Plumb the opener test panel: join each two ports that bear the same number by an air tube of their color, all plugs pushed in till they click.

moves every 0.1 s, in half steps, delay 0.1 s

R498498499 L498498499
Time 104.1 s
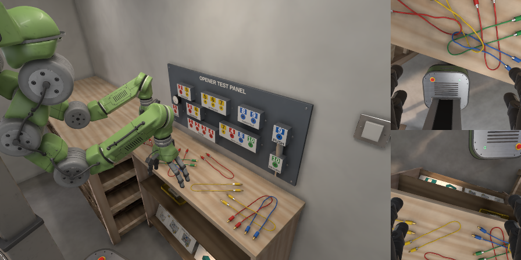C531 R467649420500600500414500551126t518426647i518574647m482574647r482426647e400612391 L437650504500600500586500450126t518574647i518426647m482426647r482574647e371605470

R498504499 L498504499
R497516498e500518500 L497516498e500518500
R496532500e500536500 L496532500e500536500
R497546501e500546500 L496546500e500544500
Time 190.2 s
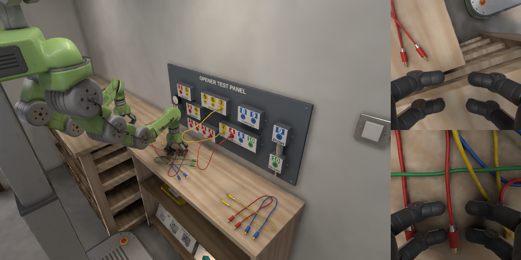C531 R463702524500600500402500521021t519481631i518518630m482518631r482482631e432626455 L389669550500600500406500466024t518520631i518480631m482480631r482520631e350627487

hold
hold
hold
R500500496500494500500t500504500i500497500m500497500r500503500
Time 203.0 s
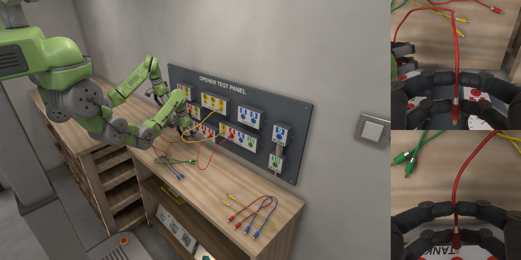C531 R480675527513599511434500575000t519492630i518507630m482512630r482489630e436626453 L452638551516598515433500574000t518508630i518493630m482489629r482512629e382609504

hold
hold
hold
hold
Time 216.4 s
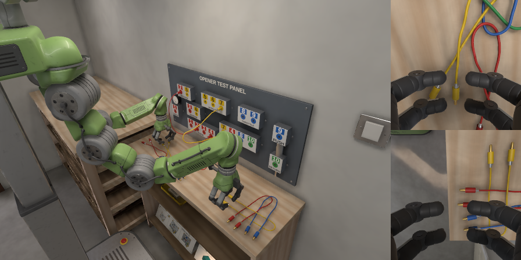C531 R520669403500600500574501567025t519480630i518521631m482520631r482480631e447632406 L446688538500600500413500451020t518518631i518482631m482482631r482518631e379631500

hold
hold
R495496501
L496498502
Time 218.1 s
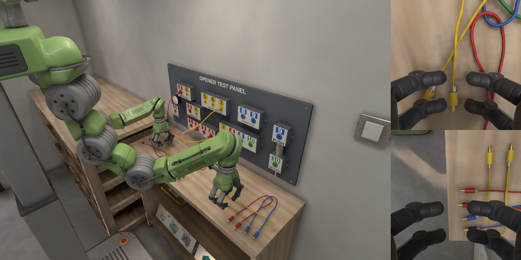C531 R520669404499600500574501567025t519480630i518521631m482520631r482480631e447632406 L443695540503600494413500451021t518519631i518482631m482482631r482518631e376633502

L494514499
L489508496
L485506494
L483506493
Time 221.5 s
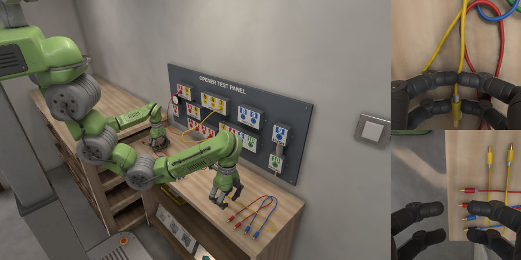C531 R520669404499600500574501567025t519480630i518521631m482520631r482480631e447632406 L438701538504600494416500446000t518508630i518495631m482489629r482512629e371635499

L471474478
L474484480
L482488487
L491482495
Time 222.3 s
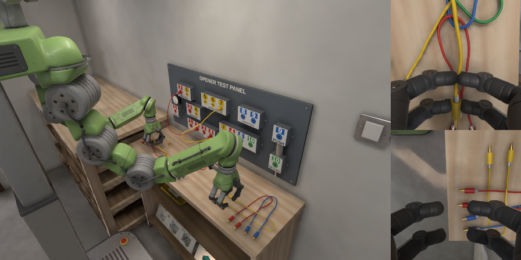C531 R520669404499600500574501567025t519480630i518521631m482520631r482480631e447632406 L433687534504600495414501449000t518508631i518495631m482489629r482512629e366635495

L519372500503522502500
L522366502505524499500
L523364504512524491500
Re502502501 L525362508522522478500e496418491
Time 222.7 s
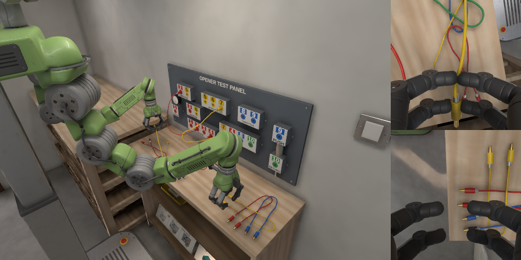C531 R520669404499600500574501567025t519480630i518521631m482520631r482480631e447632406 L437661534503600498407502463000t518508631i518495631m482489629r482512629e372624497

L531366514526522471500e492438490
L546366525527522467500e517462507
L552364530527524470500e530470516
Re502502501 L544366524525522473500e527462514
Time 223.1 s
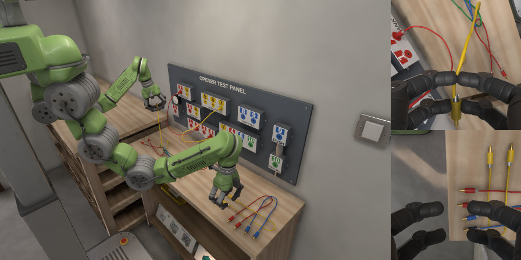C531 R519669403500600500574500567025t519480630i518521631m482520631r482480631e447632406 L445631537523596514405526482000t518508630i518495631m482489629r482512629e373612497

L531368511525522473500e521464508
L516366500528520472500
L507366492529520475500
L501368491528520477500
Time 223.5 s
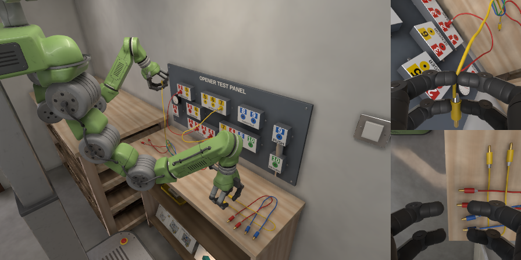C531 R520669404499600500574501567025t519480630i518521631m482520631r482480631e448632406 L454606541542587525410544502000t518507630i518495631m482489629r482512629e378604499

L499376495524518484500e528460512
Re502502501 L498394499518518497500e534446518
Re502504501 L498418499513516505500e529442515
L497446501509512505500
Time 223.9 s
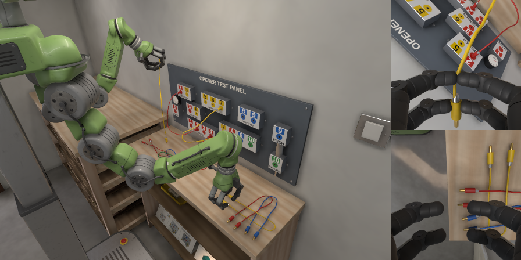C531 R519668404500600500574500567025t519480630i518521631m482520631r482480631e448633406 L455575539558574533419552525000t518507630i518495631m482489629r482512629e383595501

L496468500506508501500
L493484500
hold
hold
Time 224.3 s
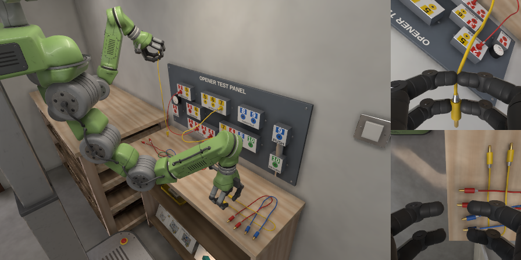C531 R520669404499600500574501567025t519480630i518521631m482520631r482480631e448633406 L455568539558574533419549533000t518507630i518495631m482489629r482512629e385588502

hold
hold
hold
L505498480497502498500
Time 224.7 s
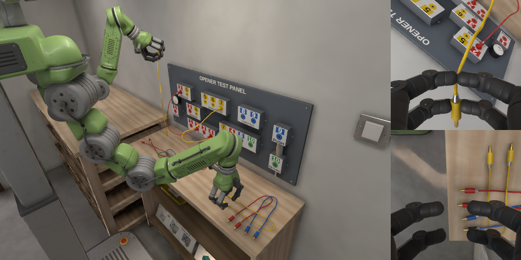C531 R520669404499600500574501567025t519480630i518521631m482520631r482480631e448633406 L455568540558574533419549533000t518507630i518495631m482489629r482512629e385588502

L514498460493502496500
L523498446492502498500
L525498438490504497500
L524498435490506494500
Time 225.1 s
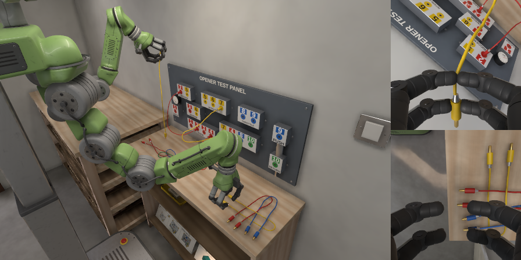C531 R520669404500600500574501567025t519480630i518521631m482520631r482480631e448633406 L458567532560574530420551532000t518507630i518494631m482489629r482512629e387588499

L526496432490506494500
L538496420487506495500
L551496405482506494500
L560496394481508496500e540490463
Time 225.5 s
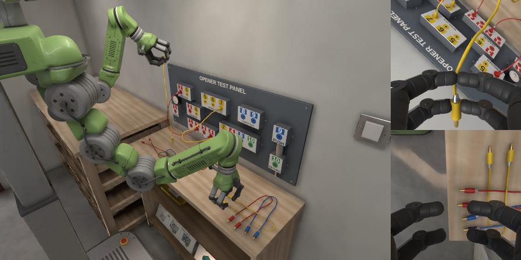C531 R520669404500600500574501567025t519480630i518521631m482520631r482480631e448633406 L466567516563574521423557531000t518507630i518494631m482489629r482512629e391588494

L567496386481508496500e534484458
L571496384481508496500e542486457
L571496384481508496500e551490456
L572498389483508497500e556492456
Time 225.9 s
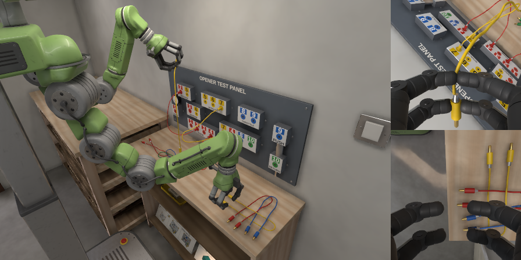C531 R520669404500600500574501567025t519480630i518521631m482520631r482480631e448633406 L481567492566575508426562526000t518507630i518494631m482489629r482512629e399585485

L573506399486506496500e552496459
L565528418488504497500
L552556435489504498500
L543586447492504502500
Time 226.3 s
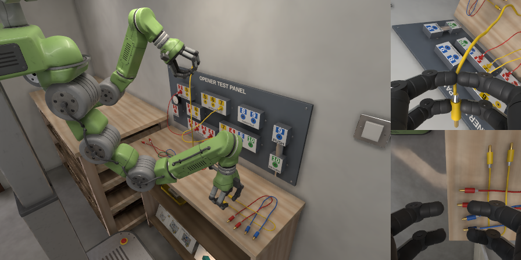C531 R520669404500600500574501567025t519480630i518521631m482520631r482480631e448633406 L497570470566575498427565522000t518507630i518494631m482489629r482512629e410584475

L539608453495502509500
L535620456498502520500
R497498501 L527622467499500530500
R494500510 L492624502499494534500
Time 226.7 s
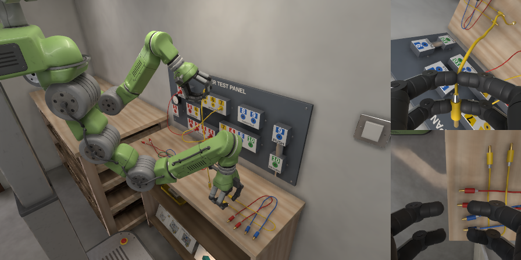C531 R520669404500600500574501567025t519480630i518521631m482520631r482480631e448633406 L507591458559580494422559521000t518507630i518495631m482489629r482512629e413593471

R486502524 L454624543498488531500
R474504548 L422624577499482530500
R467506569 L406620593501478531500
R458510582 L398622598500478535500
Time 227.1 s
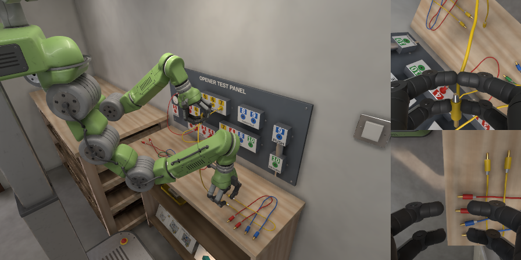C531 R518670409499600500574500567025t519480630i518521631m482520631r482480631e445634408 L499619465539592497409539514000t518507630i518495631m482489629r482512629e409602474

R457512588 L401622597498478538500e452536542
R459514589 L404624596498476543500
R460514588 L404622596497476540500
R463514583 L406612593498478527500
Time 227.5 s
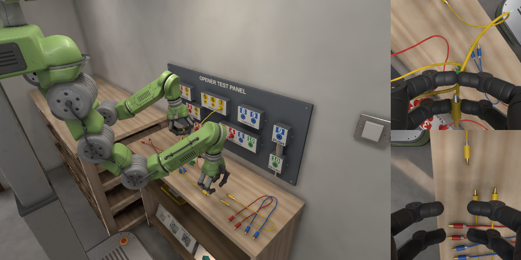C531 R510672425500600499574501567025t519480630i518521631m482520631r482480631e439637413 L480642483517599500401517499000t518507630i518495631m482489629r482512629e397612483

R465510575 L411592584499480513500
R473504554 L432560564500484504500
R481502533 L459532538502490501500
R490500513 L481512517
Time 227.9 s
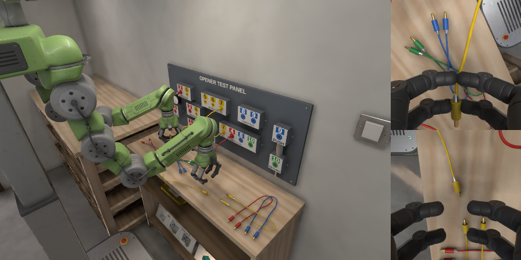C531 R503675442500600499574501567025t519480630i518521631m482520631r482480631e435639417 L461665502500600499401500484000t518507630i518495631m482489629r482512629e386622489

R496500502 L494502503
hold
hold
R498498499
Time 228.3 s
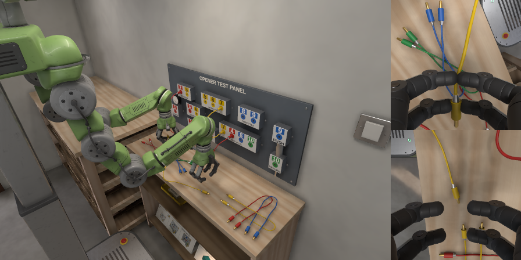C531 R501676445499600500574501567025t519480630i518521631m482520631r482480631e435639417 L457667505500600500402500481000t518507630i518495631m482489629r482512629e384623490

hold
hold
hold
hold
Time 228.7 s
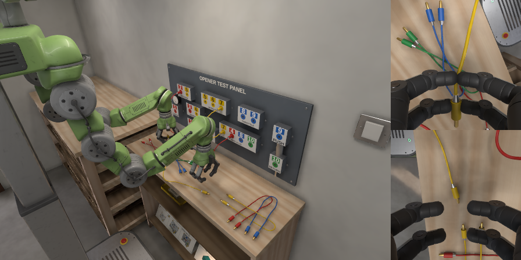C531 R501676445499600500574500567025t519480630i518521631m482520631r482480631e435639417 L457667505500600500402500481000t518507630i518495631m482489629r482512629e384623490

hold
hold
hold
hold
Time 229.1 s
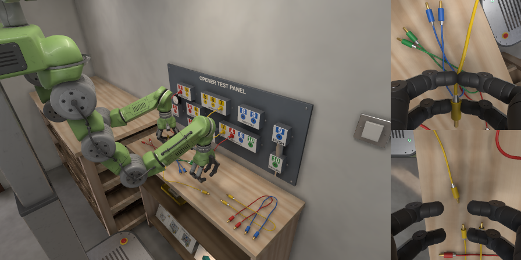C531 R501676445499600500574500567025t519480630i518521631m482520631r482480631e435639417 L457667505500600500402500481000t518507631i518495631m482489629r482512629e384623490

hold
hold
hold
hold
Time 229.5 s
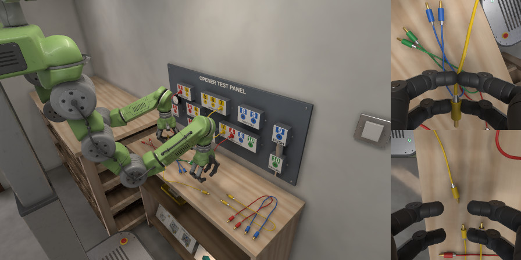C531 R501676445499600500574500567025t519480630i518521631m482520631r482480631e435639417 L457667505500600500402500481000t518507631i518495631m482489629r482512629e384623490

hold
hold
hold
hold
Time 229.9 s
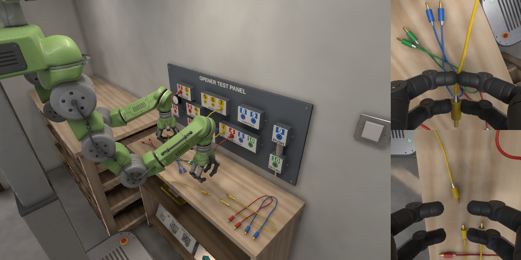C531 R501676445499600500574500567025t519480630i518521631m482520631r482480631e435639417 L457667505500600500402500481000t518507631i518495631m482489629r482512629e384623490

R495506501500496500500
R492518505500490500500
R487536506501482498500
R482552508501476498500
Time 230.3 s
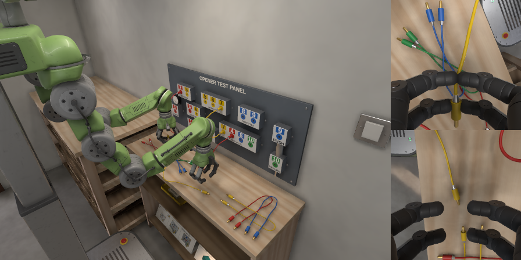C531 R501678446499600500572501569025t519480630i518521631m482520631r482480631e434640417 L457667505500600500402500481000t518507631i518495631m482489629r482512629e384623490

R479564508500472500500
R481568509500474500500
R482566510501482498500
R486560508501490498500
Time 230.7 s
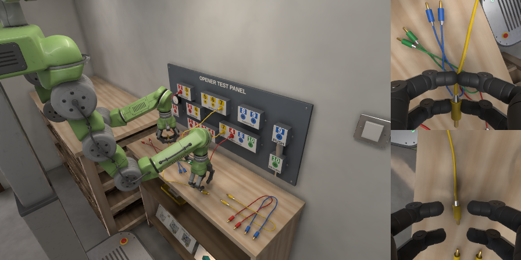C531 R497691448499600500557501582025t519480630i518521631m482520631r482480631e429642416 L457667505500600500402500481000t518507631i518495631m482489629r482512629e384623490

R491544504
R496526502
R497510501
hold
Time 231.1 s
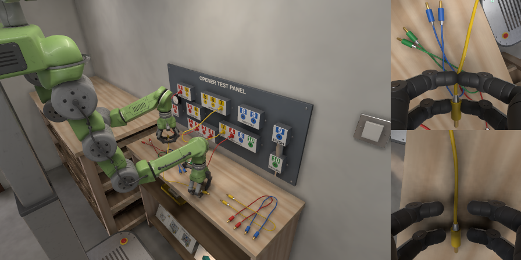C531 R496701449500600500554500584025t519480630i518521631m482520631r482480631e427643415 L457667505500600500402500481000t518507631i518495631m482489629r482512629e384623490

hold
Rr500499500
hold
R498500499
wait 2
R497500498t500505500i500495500m500495500r500505500
hold
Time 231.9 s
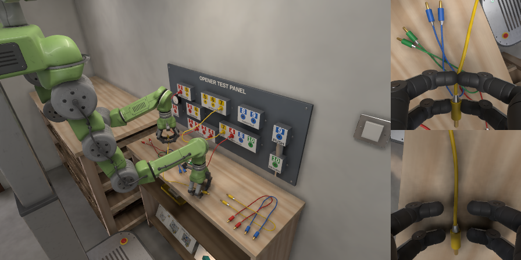C531 R496702449500600500554500584025t519480630i518520631m482520630r482480631e426643415 L457667505500600500402500481000t518508631i518495631m482489629r482512629e384623490

Ri500495500m500495500r500505500
R498500499t500503500i500495500m500495500r500505500
Ri500495500m500495500r500505500
Rt500503500i500495500m500495500r500505500
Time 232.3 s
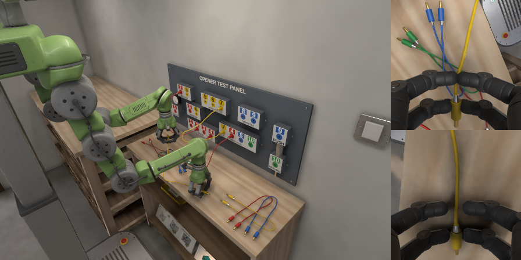C531 R495702449500600500554500584013t519485630i518514630m482514630r482486630e426643415 L457667505500600500402500481000t518508631i518495631m482489629r482512629e384623490

Rt500503500i500495500m500500501r500500501
Rt500504500i500495500m500501500r500499500
Rt500504500i500495500
Rt500504500i500495500
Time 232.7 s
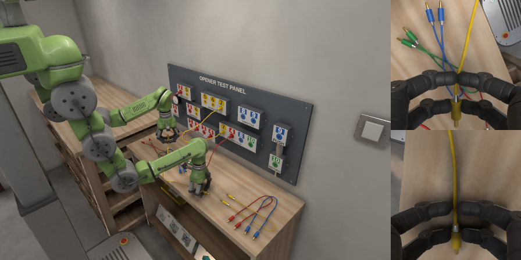C531 R496702449500600500554500584004t519489630i518509630m482513631r482486631e426643415 L457667505500600500402500481000t518507631i518495631m482489629r482512629e384623490

Rt500504500i500495500
Rt500504500i500495500
Rt500504500i500494500
Rt500502498i500496497m500496498r500504498
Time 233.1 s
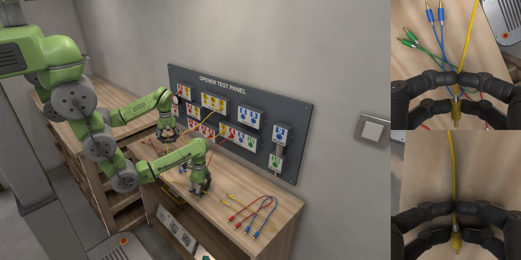C531 R496702449500600500554500584000t519491632i518507632m482514630r482486631e426643415 L457667505500600500402500481000t518507631i518495631m482489629r482512629e384623490

Rt500506495i500490493m500490495r500510495
Rt500510493i500484489m500485492r500515492
Rt500511493i500484489m500485492r500515492
hold
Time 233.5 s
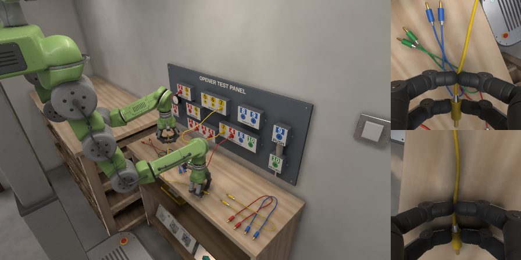C531 R496702449500600500554500584000t519492630i518506630m482511629r482488629e426643415 L457667505500600500402500481000t518507631i518495631m482489629r482512629e384623490

hold
hold
Ri500484490
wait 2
R499486502 L501494503500504500500
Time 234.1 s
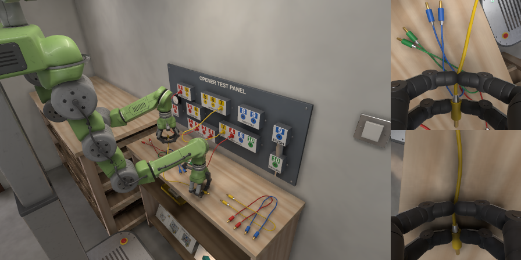C531 R496702449500600500554500584000t518492630i518506630m482511629r482488629e426643415 L457667505500600500402500481000t518507631i518495631m482489629r482512629e384623490

R502468504498500499500 L504490505500508500500
R509438508496498495500 L506486506501508498500
R515412514495490492500 L506484506501510498500
R522396518493470491500 L510478511502522501500
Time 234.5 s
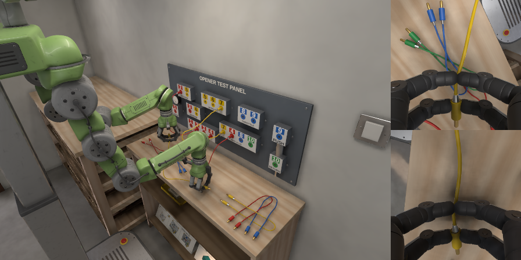C531 R497692450502600498552500585000t518492630i518505631m482511629r482488629e428642416 L459665506500600500401500486000t518507631i518495631m482489629r482512629e385622490

R529390517489450491500 L515470514502534501500
R543392518488434488500 L520466517503540499500
R552396522491426488500 L521468519503540499500
R553396524491422488500 L524468523503542499500
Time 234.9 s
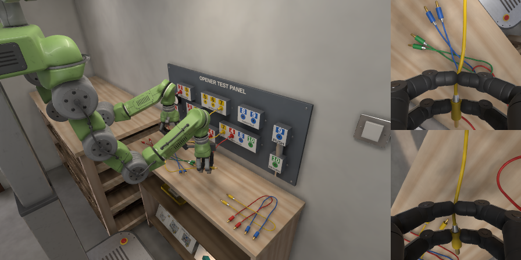C531 R505670453512599494515504599000t518492630i518505631m482511629r482488629e435638421 L463659510500600502401500511000t518507631i518495631m482489629r482512629e389617491

R546394525493422489500 L528470528503544499500
R532390524493422491500 L528470531504544498500
R518384525493426491500 L528470531504544498500
R502384532496442495500 L528478531502542497500
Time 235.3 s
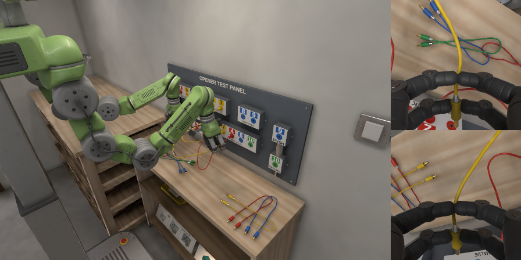C531 R515647459521598499459510591000t518492630i518505631m482511629r482488629e444628426 L469653516501600504410500543000t518507631i518495631m482489629r482512629e395610494

R491386543496462500500 L527488530502540497500
R478404566496482502500 L526492531504540498500
R466430589495496504500 L527492532504538498500
R463466599495500504500 L521496524501526498500
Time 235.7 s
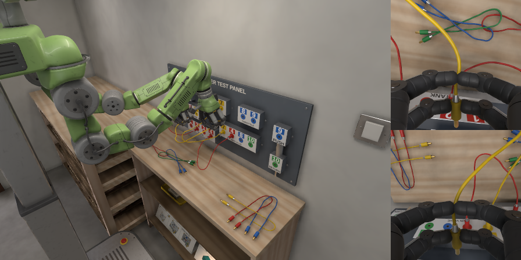C531 R512625471521598501439512578000t518492630i518505631m482511629r482488629e446607431 L476651522504600504427500568000t518507631i518495631m482489629r482512629e401605498

R464492593497500505500 L511500516499514497500
R473504565498500503500 L507502511501510498500
R480504537499500502500 L507500509501508498500
R489502514 L502498504501506498500
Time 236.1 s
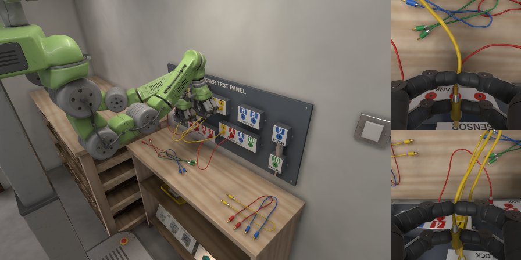C531 R506624488518598497439513578000t518492630i518505631m482511629r482488629e446598441 L480651526505600504436500577000t518507631i518495631m482489629r482512629e404603500

hold
R497498498
hold
hold
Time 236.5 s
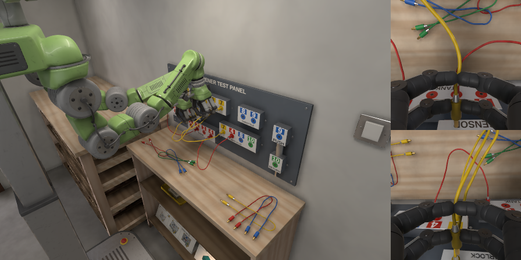C531 R506624489517598498439513578000t518492630i518505631m482511629r482488629e446598442 L480651527506600504437500578000t518507631i518495631m482489629r482512629e404603500

L508498510500498500500
L518496517
L519496518
L515498514
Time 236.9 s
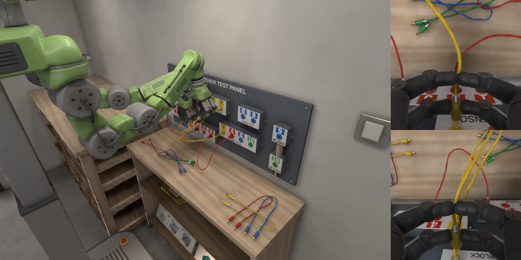C531 R506624489518598498439513578000t518492630i518505631m482511629r482488629e446598442 L483651529505600504437500577000t518507631i518495631m482489629r482512629e406601502

L512498512
L507496509
L503498506
L503496506
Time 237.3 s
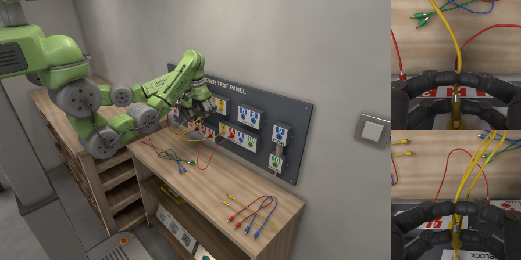C531 R506624489517598498439513578000t518492630i518505631m482511629r482488629e446598442 L486651531505600504437500577000t518507631i518495631m482489629r482512629e409599503

L503492506
L503486506
L505482508
R499500502 L507480509
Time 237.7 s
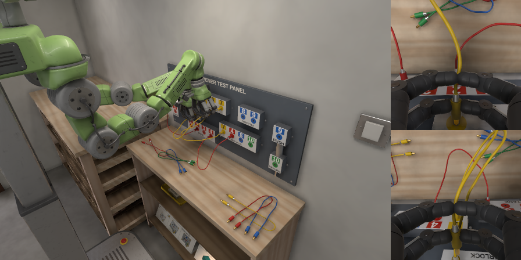C531 R505624489518598498439513578000t518492630i518505631m482511629r482488629e446598442 L486650532505600504437500577000t518507631i518495631m482489629r482512629e410598504

L507484509
hold
L501496505
L501500505
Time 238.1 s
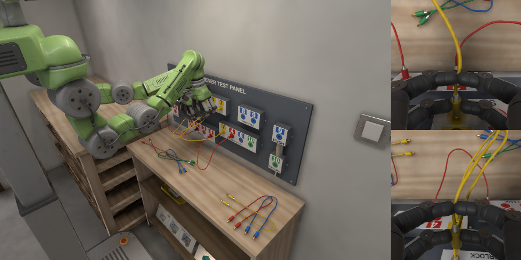C531 R505624489518598498439513578000t518492630i518505631m482511629r482488629e446598442 L487648532505600504436500577000t518507631i518495630m482489630r482512629e411596504

hold
hold
L502498504
hold
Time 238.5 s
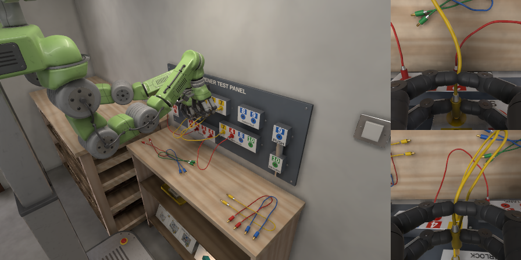C531 R505624489518598498439513578000t518492630i518505631m482511629r482488629e446598442 L487649532505600504436500577000t518507631i518495631m482489630r482512629e411596504

hold
L500498504500502500500t500487491i500519486m500517489r500482489
L500500504499504502500t500480484i500528475m500527479r500473479
Lt500477479i500533467m500532471r500468472
